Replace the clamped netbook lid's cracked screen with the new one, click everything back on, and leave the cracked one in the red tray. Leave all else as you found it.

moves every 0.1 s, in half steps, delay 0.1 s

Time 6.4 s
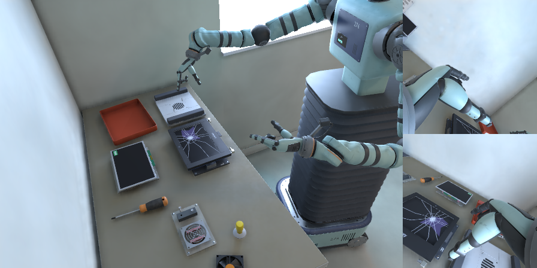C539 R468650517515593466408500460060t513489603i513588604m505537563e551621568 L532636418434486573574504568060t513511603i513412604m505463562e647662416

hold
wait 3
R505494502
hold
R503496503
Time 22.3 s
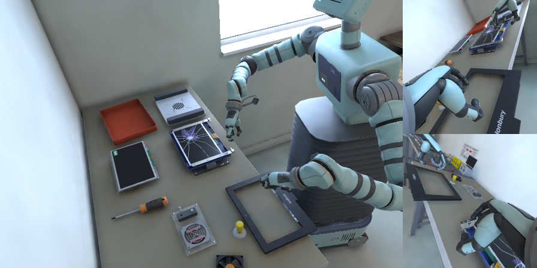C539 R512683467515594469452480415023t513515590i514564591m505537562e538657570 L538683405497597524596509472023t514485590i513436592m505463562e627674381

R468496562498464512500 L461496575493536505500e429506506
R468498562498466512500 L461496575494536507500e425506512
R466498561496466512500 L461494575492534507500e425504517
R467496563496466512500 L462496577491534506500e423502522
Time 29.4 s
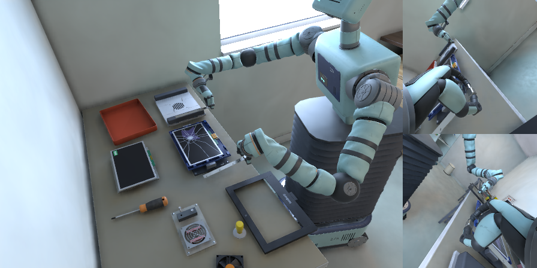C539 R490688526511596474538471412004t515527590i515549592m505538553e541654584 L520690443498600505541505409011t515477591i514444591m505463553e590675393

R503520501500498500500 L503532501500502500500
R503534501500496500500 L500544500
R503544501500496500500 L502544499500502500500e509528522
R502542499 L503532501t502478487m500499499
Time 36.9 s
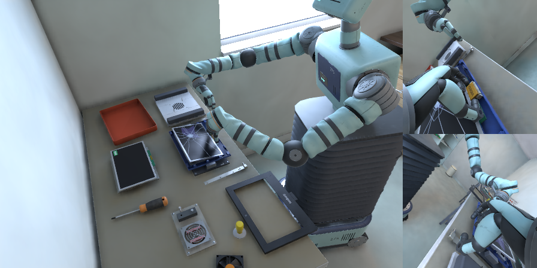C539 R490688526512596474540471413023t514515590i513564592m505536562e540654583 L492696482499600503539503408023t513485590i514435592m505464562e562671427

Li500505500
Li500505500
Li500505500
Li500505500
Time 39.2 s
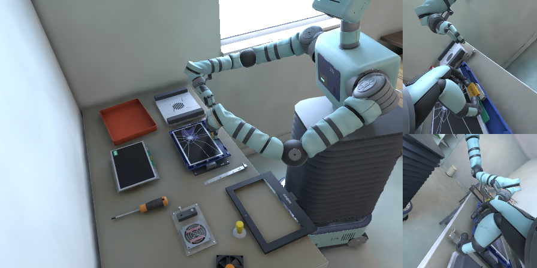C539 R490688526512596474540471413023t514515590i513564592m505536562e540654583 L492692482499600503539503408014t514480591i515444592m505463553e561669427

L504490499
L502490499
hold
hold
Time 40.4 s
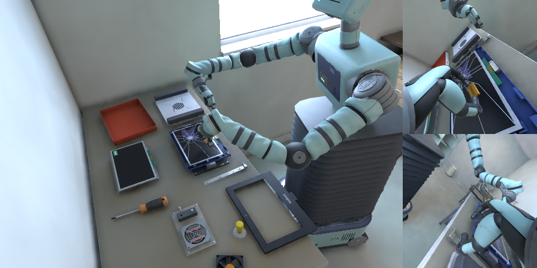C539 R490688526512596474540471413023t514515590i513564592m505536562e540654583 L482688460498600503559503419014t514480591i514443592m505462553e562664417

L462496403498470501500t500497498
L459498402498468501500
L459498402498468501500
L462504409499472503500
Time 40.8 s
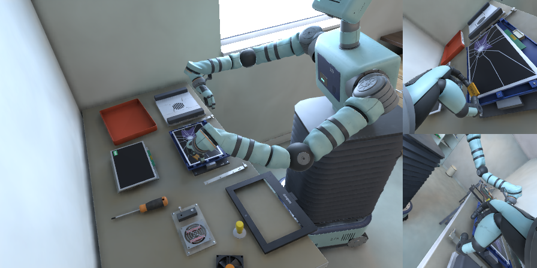C539 R490688526512596474540471413023t514515590i513564592m505536562e540654583 L473688438498600503576503435014t514480591i514443592m505462553e560659413

L469514420499474503500
L481532445498482501500i501506498
L492546475498492501500
L500548494
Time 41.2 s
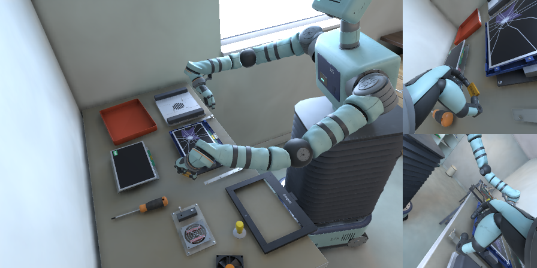C539 R490688526512596474540471413023t514515590i513564592m505536562e540654583 L466694423498600502585503448014t514480591i514443592m505462553e559656414

L502540499
L505522502
L505504502
hold
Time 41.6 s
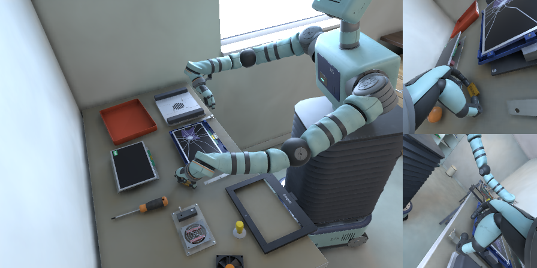C539 R490688526512596474540471413023t514515590i513564592m505536562e540654583 L466701423497600502585503448014t514480591i514443592m505462553e559657415

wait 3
L505496502
hold
L507496502
hold
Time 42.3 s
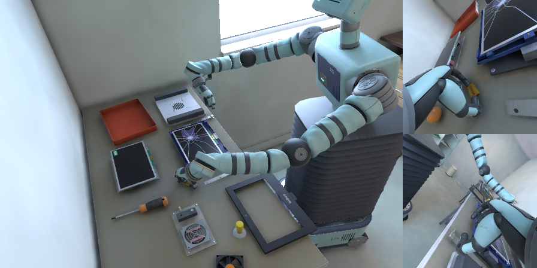C539 R490688526512596474540471413023t514515590i513564592m505536562e540654583 L466701423497600502586503448014t514480591i514443592m505462553e559658415

hold
hold
Lt500499499i501503499
Lt500499500i500501500
Lt500501500i500499500
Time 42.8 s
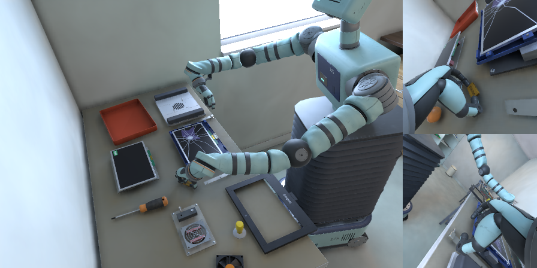C539 R490688526512596474540471413023t514515590i513564592m505536562e540654583 L466701423497600502586503448015t515480591i514442593m505462553e559658415

Lt500502500i500499500
Lt500503500i500498500
Lt499503500i499497500
Lt499506500i499492499m500501504
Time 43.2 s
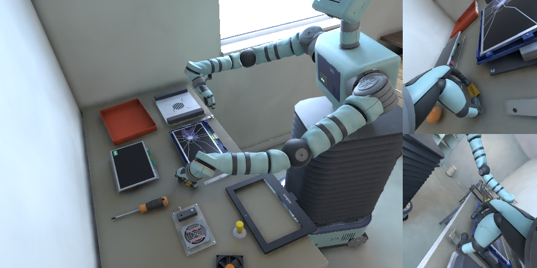C539 R490688526512596474540471413023t514515590i513564592m505536562e540654583 L466701423497600502586503448018t515482591i514441593m505462553e559658415

Lt499504500i499494499m500501506
Li500497499m500501507
Lm500500505
L504488500m500500504
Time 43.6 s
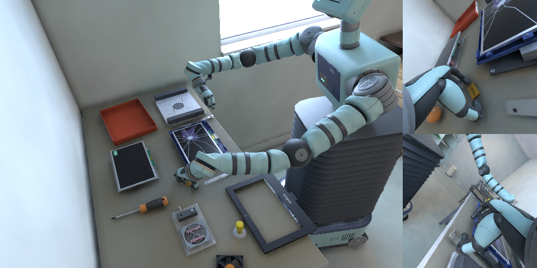C539 R490688526512596474540471413023t514515590i513564592m505536562e540654583 L466701423497600502586503448025t514487591i513434592m505464558e559658415

L504478500
L504464500
L504448500
L509436496500498500500
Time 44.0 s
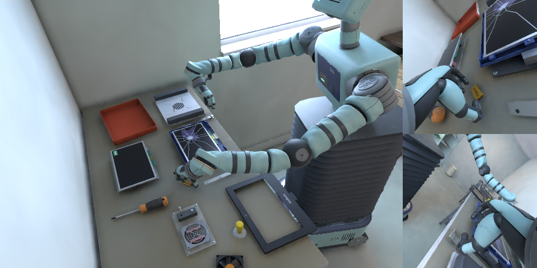C539 R490688526512596474540471413023t514515590i513564592m505536562e540654583 L466696423497600502585503448025t513487591i514435592m505464562e559656413

L520426486498498501500
L538438466494496502500t500499500
L556468441491494504500
L568490428489494504500
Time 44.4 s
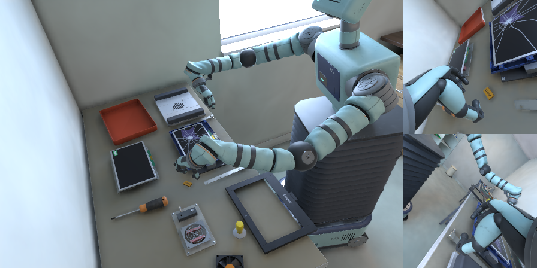C539 R490688526512596474540471413023t514515590i513564592m505536562e540654583 L472683417496600498587503450025t513487591i514435592m505464562e566658403

L573498424487494505500
L574500426486492503500
L572500427486492503500
L571498425486492503500
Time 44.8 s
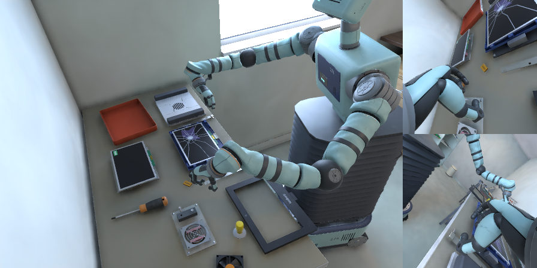C539 R490688525512596474540471413023t514515590i513564592m505536562e540654583 L487683401492599488589501455024t513486591i514435592m505464562e582662390

L571498425486492503500e568510460
L572498427487492505500e569508467
L570498427487492505500e569502469
L562500435488494503500e559500475
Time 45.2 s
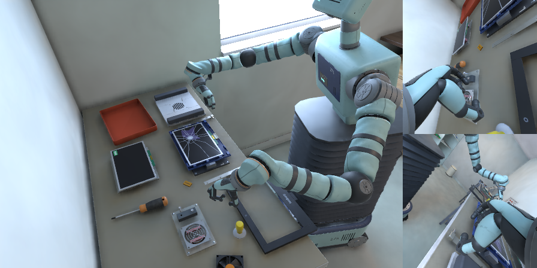C539 R490688525512596474540471413023t514515590i513564592m505536562e540654583 L502683384489597477592501461024t513486591i514435592m505464562e599664381

L548504451492496501500
L528502472494498500500
L512498491
L504496500
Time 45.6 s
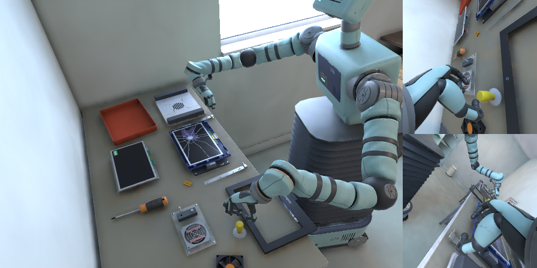C539 R490688525512596474540471413023t514515590i513564592m505536562e540654583 L511684374489595471593500463024t513486591i514435592m505464562e606664378

hold
hold
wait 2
L499498503
hold
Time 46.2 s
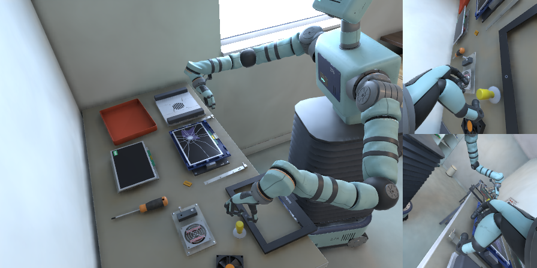C539 R490688525512596474540471413023t514515590i513564592m505536562e540654583 L511684374489595471593500463024t513486591i514435592m505464562e606664378

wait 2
Lt500494500i501502501m500501501
Lm500499503
Lt500494500i501502501m499499503
Lt500496500i501502501m499499503
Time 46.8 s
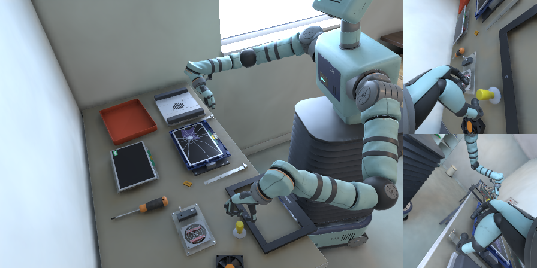C539 R490688525512596474540471413023t514515590i513564592m505536562e540654583 L510684374489595471593500463019t514482591i514436593m505464564e606664378

Lt500497500i501502501m499499503
Lt500497500i501502501m500499503
Lt499497500i501502501m500499503
Lt499497500i501502501m500499503
Li501502501m500499503
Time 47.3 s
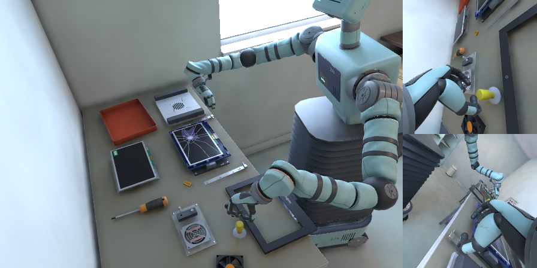C539 R490688525512596474540471413023t514515590i513564592m505536562e540654583 L510684374489595471593500463013t513477591i516439594m504462568e606664378

Lt500499501i501502501m500499503
Li501502501m500499503
Lt500500502i501502501m500499503
L503498501i501502501m500498503
L503510501t499501502m500498503
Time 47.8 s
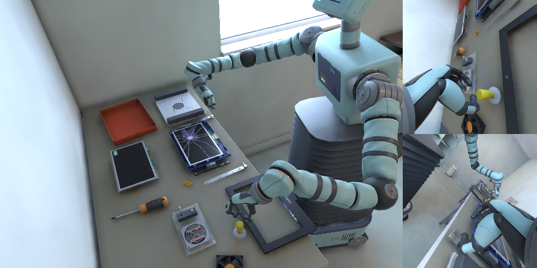C539 R490688525512596474540471413023t514515590i513564592m505536562e540654583 L510684374489595471593500463011t513475592i517442596m504461573e606664378

L501522502t499501502i500502501m500498503
L501526502t499501502m500498503
L503526501i500502501m500498503
L503522503t499500502i500502501m500498503
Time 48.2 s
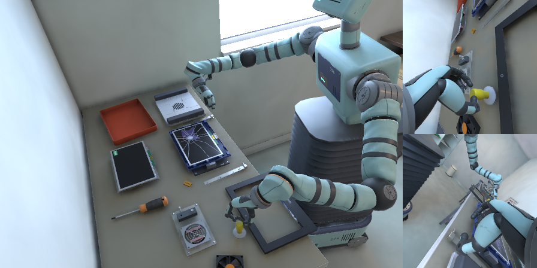C539 R490688525512596474540471413023t514515590i513564592m505536562e540654583 L510690374489595471593500463013t512477595i518444597m504458577e606667380

L503516503m500498503
L503508501t499500501i500502500m500498503
Lt500500501i500501501m500498503
Lm500498503
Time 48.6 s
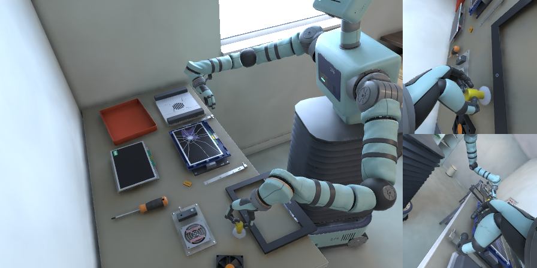C539 R490688526512596474540471413023t514515590i513564592m505536562e540654583 L510692375488595471593500463014t511477597i518446598m504456579e607668380

L502504499m500498503
Lt499494500i501502501m500498502
Lt498496501m500498502
Lt499493499m500502500
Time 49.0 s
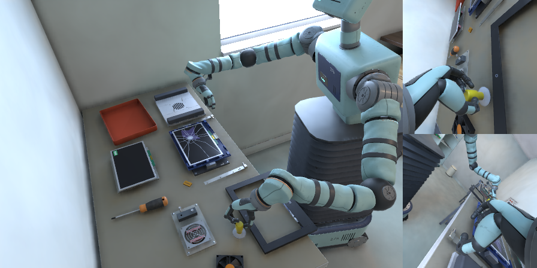C539 R490688526512596474540471413023t514515590i513564592m505536562e540654582 L510692375488595471593500463014t510477598i518447599m504453579e607668380

Lt499494499i500502500
Lt499494499i500502500m500502500
Lt497497501m500502500
Lt497498501i500502500m500502500
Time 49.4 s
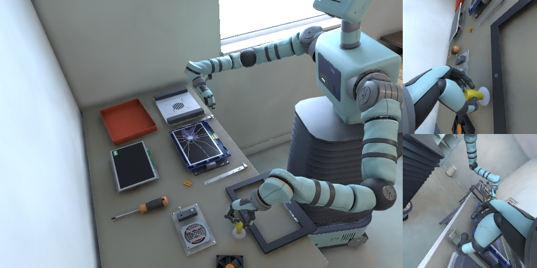C539 R490688526512596474540471413023t514515590i513564592m505536562e540654582 L510692375488595471593500463011t509476599i518449599m504454579e607668380

Lt496498501i500502500
L501502497
hold
hold
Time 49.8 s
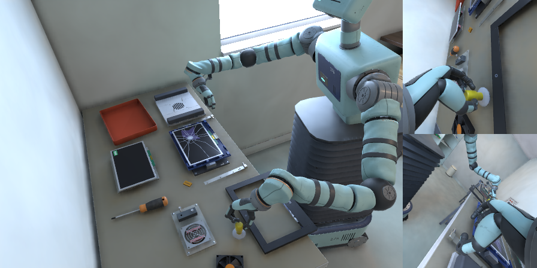C539 R490688526512596474540471413023t514515590i513564592m505536562e540654582 L510692375489595471593500463011t507477601i518451599m504455578e607668380

Lt501503502i499499501m500498502
Li499496502
Lt501502502
Lt501502501i500496501m500498502
Lt500502501i500496502m500498502
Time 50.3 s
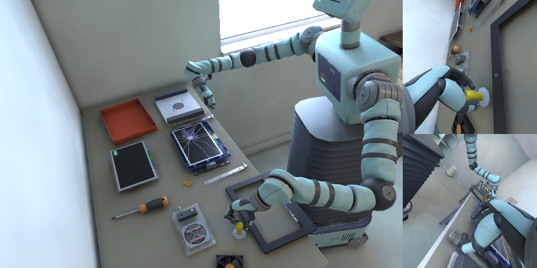C539 R490688526512596474540471413023t514515590i513564592m505536562e540654582 L510693375489595471593500463017t507481603i518447601m504454579e607668380

Lt499503500i500496501
Li500495501m500498502
Lt499503500i500495501m500498502
Li500496501m500498502
Li500497501m500498502
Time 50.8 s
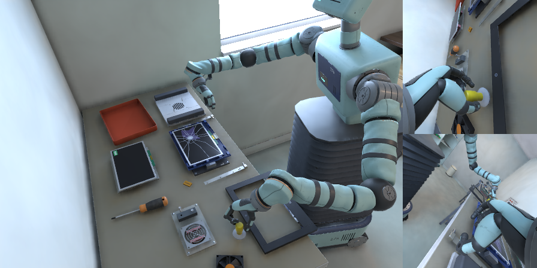C539 R490688526512596474540471413023t514515590i513564592m505536562e540654582 L510693374489595471593500463026t507484603i518441603m504451580e607668380

Li500498501m500498502
Li500498501m500498502
Lm500498502
Lt499501500i500498500m501498502
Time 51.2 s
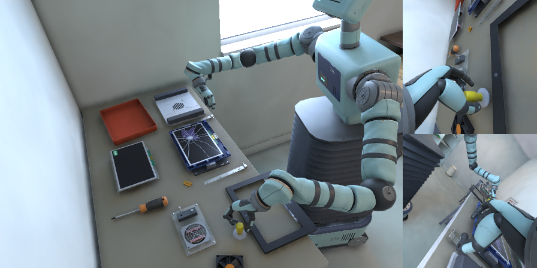C539 R490688525512596474540471413023t514515590i513564592m505536562e540654583 L510693374489595471593500463029t506485603i518438604m504449581e607668380

Li500498500m501497502
hold
Lm500497502
L501498497m500497502
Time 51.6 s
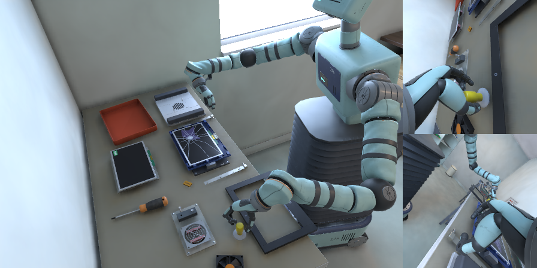C539 R490688525512596474540471413023t514515590i513564592m505536562e540654583 L510693374489595471593500463032t506486603i518436604m505446583e607668380

L500498496
Lm499500501
Lm499502501
L503496501
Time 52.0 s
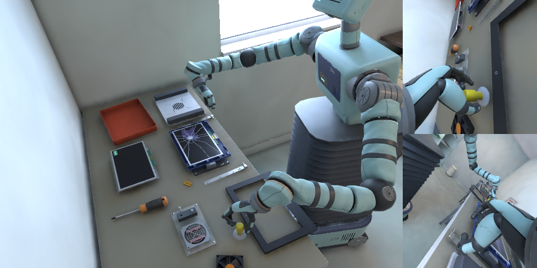C539 R490688525512596474540471413023t514515590i513564592m505536562e540654583 L510693373489595471593500463033t506486603i518436604m505445584e607668380

Lm500502501
Lt501496500i500502500m500502501
Lt499497501i501502501m500502501
Lt500495500m500502501
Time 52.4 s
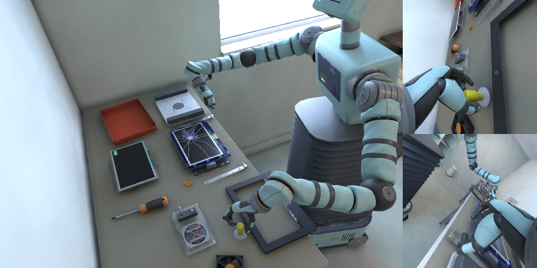C539 R490688525512596474540471413023t514515590i513564592m505536562e540654583 L510693373489595471593500463030t506484603i518437604m504447586e607668380

Lt500495500i501503500m500502501
Lt501494500i501504500m500502501
Lt502493499i501504499
Li500504500
Li499504499m500502501
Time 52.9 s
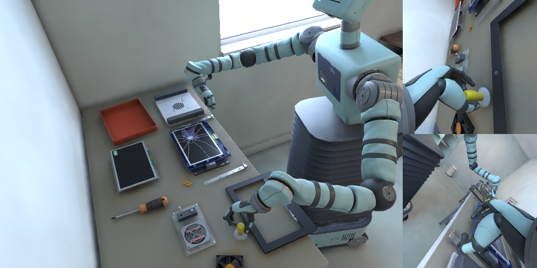C539 R490688525512596474540471413023t514515590i513564592m505536562e540654583 L510693373489595471593500463023t506481604i519442605m504448588e607668380

hold
Li500504499
Li500503500m499502501
hold
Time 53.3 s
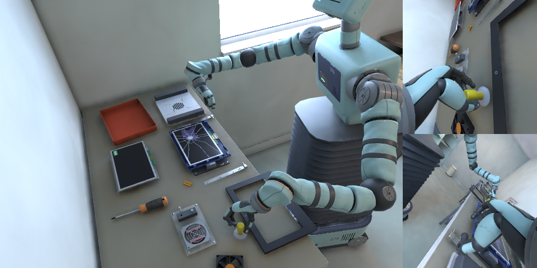C539 R490688525512596474540471413023t514515590i513564592m505536562e540654583 L510693373489595471593500463021t507480604i519446604m504448590e607668380

hold
Lt499506500i499495501m501498500
Lt499507500i499495501m501498499
Lt500508500m501497502
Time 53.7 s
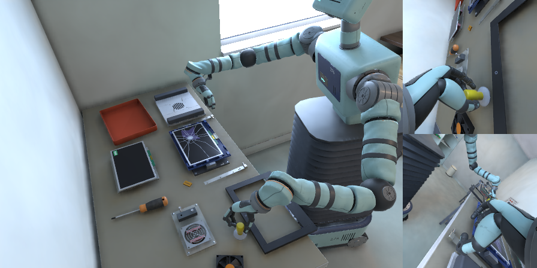C539 R490688525512596474540471413023t514515590i513564592m505536562e540654583 L510693373489595471593500463023t506482604i518445604m504447591e607668380

Lt500506500i499496500m500497502
Lt501502500i500496500m500497502
Lt501499500i500496500m500499501
Li500496500
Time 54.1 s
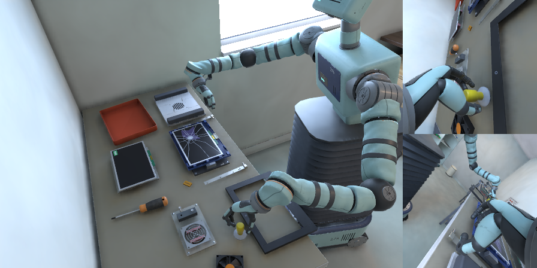C539 R490688525512596474540471413023t514515590i513564592m505536562e540654583 L510693373489595471593500463033t506488604i517441605m504444592e607668380

Li500495500m500501501
hold
Lt500499500m500501501
hold
Lm500500501
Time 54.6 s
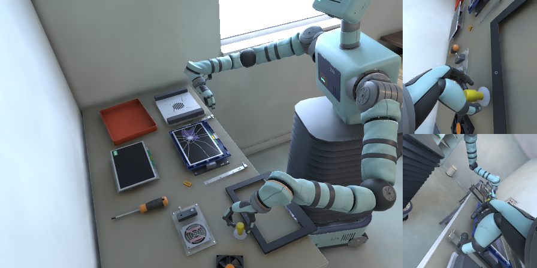C539 R490688525512596474540471413023t514515590i513564592m505536562e540654583 L510693373489595471593500463034t507486604i518435605m504444595e607668380

Lm500497505
L504492500
L506490500m500496505
Lm500496505
Lm500496505
Lm499495504
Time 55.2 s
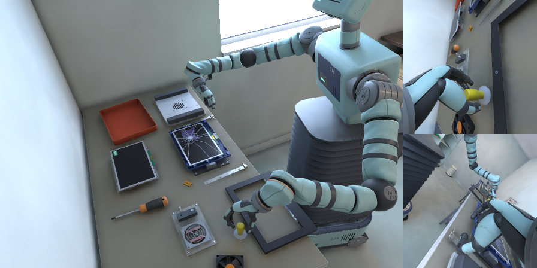C539 R490688525512596474540471413023t514515590i513564592m505536562e540654583 L511692373489595471593500463037t507486604i518435605m504439602e607668380

hold
Lt501493500i500507500m500508501
Lt503480500i501510501m500513500
Lt504477498i501516498m500516496
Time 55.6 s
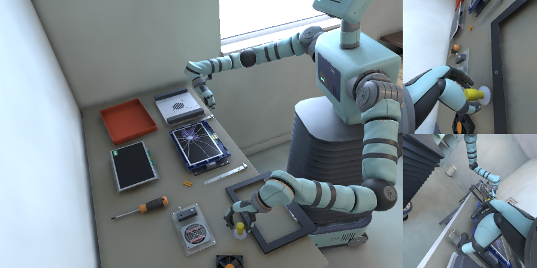C539 R490688525512596474540471413023t514515590i513564592m505536562e540654583 L511692373489595471593500463026t508480604i518440605m503442605e607668380

Lt504479497i500517496m500517494
Lt505473492i499518494m501518491
Lt506470490i498518493m501518490
Lt506467488i498518492m502517490
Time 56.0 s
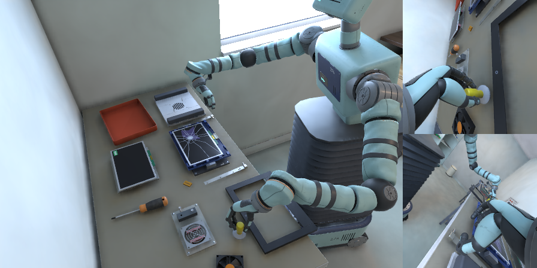C539 R490688525512596474540471413023t514515590i513564592m505536562e540654583 L511692373489595471593500463014t510475606i519449604m502448604e607668380

Lt506466487i498518491
hold
hold
hold
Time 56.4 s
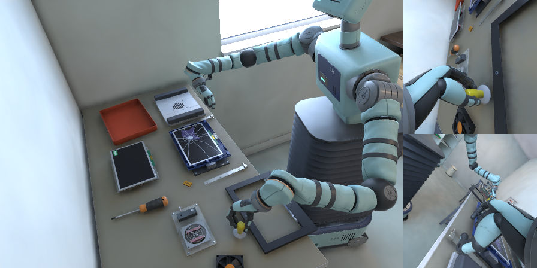C539 R490688526512596474540471413023t514515590i513564592m505536562e540654582 L511692373489595471593500463014t509477606i520452603m508448603e607668380

hold
R491494493501510502500 L503472501
R476490483501520504500 L501446504
R467484476503528503500 L494430524500504500500
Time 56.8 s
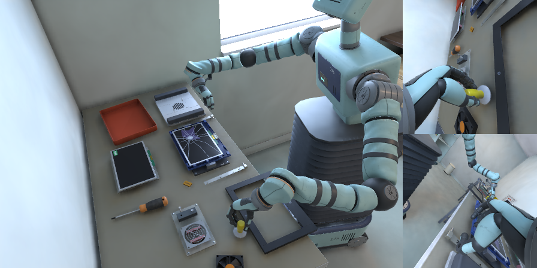C539 R488687524510596474536472411023t514515590i513564592m505536562e540654582 L511689373489595471593500463014t508477606i520452603m508448603e607666379

R461484472503534503500e490486487 L486430546500510500500
R457484472502536506500 L476452572500516500500e454490509
R455482473503536507500 L469480592499520498500e449506522
R456484470502536506500 L468494599497522499500
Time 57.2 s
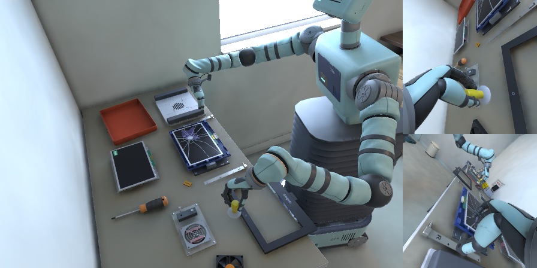C539 R479684518501597475514475404023t514515590i513564592m505536562e539651580 L507678385487595472589499455014t507477606i520453603m508448603e601661378

R456482470502536506500 L468496599498524501500
R458482469504536505500 L468498599500524500500
R458484469504536505500 L468496599499524498500
R455484468503536507500 L468496599499524498500e440508545
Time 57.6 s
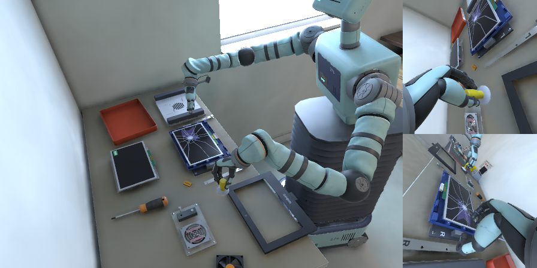C539 R467681510491597479485478404023t514515590i513564592m505536562e536648575 L498678410483595473578497438014t507477606i520453603m508448603e587662386

R456482470503536507500 L468496599500522500500e440510549
R458482469504536505500 L468496599498522501500e441504551
R456482470504536505500 L468496599497524499500e442500555
R456482470505536507500 L468496599499524498500
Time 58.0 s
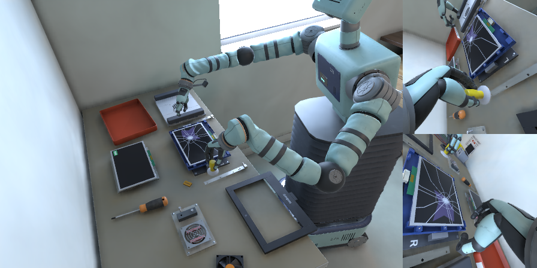C539 R456678503483597485461480410023t514515590i513564592m505536562e534643568 L490678431479594475566495425014t507477606i520453603m508448603e574663397

R458484469505536507500 L470496598500522500500
R466484473502530506500 L469496596498522501500
R476486482502522506500 L467496597498522501500
R488492492501512504500 L468496599500522500500
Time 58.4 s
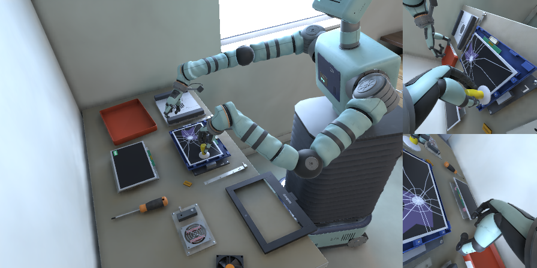C539 R448676498478597491444480420023t514515590i513564592m505536562e533639559 L483678450476594477554493416014t507477606i520453603m508448603e566661407

L470498598499522498500
L473504590498522501500
L476512576498518501500
L486524546500510500500
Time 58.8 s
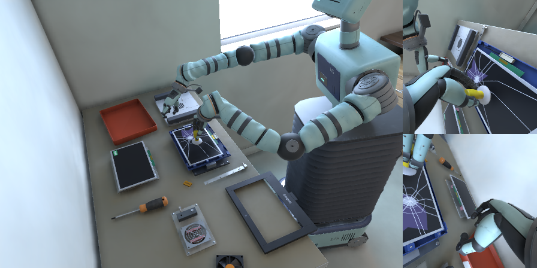C539 R446675497477597492441480422023t514515590i513564592m505536562e533638556 L476679471474594480540492409014t507477606i520453603m508448603e556657422

L497532519
L501526502501502502500
L504512499
L504504499
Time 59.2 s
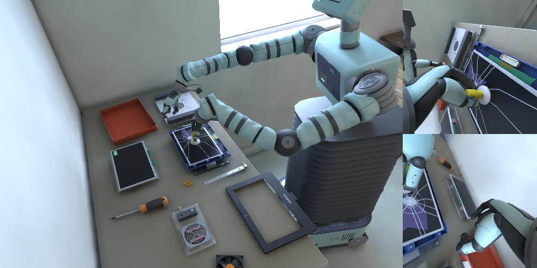C539 R446675497477597492442480421023t514515590i513564592m505536562e533638556 L474685475473594481536491407014t507477606i520453602m508448603e555658428

L504504500
hold
hold
L502496499
L502488499
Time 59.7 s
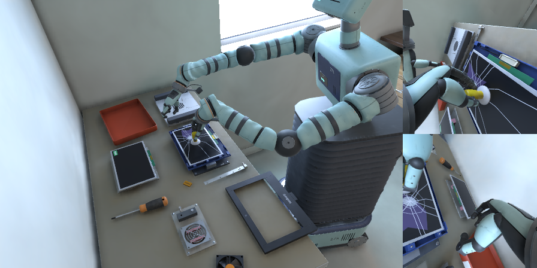C539 R447675497477597492441480422023t514515590i513564592m505536562e533638556 L474685475472594481536492407013t506477606i520453602m508448603e555659428

L504470499
L504452500
L504446500
L504448500
